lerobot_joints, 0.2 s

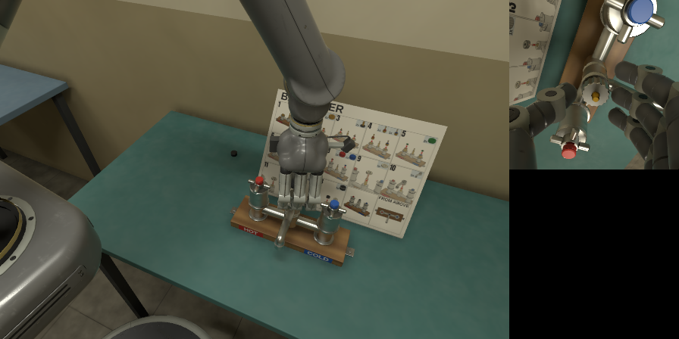R joints 12 40 -18 111 11 37 99, 505 -236 159, 0 -1 -100, -89 -45 1, 38, tips 0 -32 176, 30 30 178, 0 30 178, -30 29 178. Torso joints 907. Camera 72 -367 661, 62 34 -70, 49 -87 1
{"j1.pos": 12.3, "j2.pos": 39.5, "j3.pos": -18.4, "j4.pos": 111.4, "j5.pos": 11.2, "j6.pos": 37.4, "j7.pos": 99.3, "grip.pos": 25, "thumb_x.pos": 0.0, "thumb_y.pos": -31.8, "thumb_z.pos": 176.2, "index_x.pos": 30.3, "index_y.pos": 30.1, "index_z.pos": 178.1, "middle_x.pos": 0.0, "middle_y.pos": 30.0, "middle_z.pos": 177.9, "ring_x.pos": -30.3, "ring_y.pos": 29.5, "ring_z.pos": 178.2, "t1.pos": 907.1}

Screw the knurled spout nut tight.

{"j1.pos": 18.1, "j2.pos": 38.4, "j3.pos": -11.4, "j4.pos": 111.8, "j5.pos": 4.2, "j6.pos": 35.7, "j7.pos": 78.1, "grip.pos": 25, "thumb_x.pos": 0.0, "thumb_y.pos": -31.1, "thumb_z.pos": 176.2, "index_x.pos": 30.3, "index_y.pos": 29.4, "index_z.pos": 178.4, "middle_x.pos": 0.0, "middle_y.pos": 30.2, "middle_z.pos": 178.4, "ring_x.pos": -30.3, "ring_y.pos": 29.4, "ring_z.pos": 178.3, "t1.pos": 907.2}
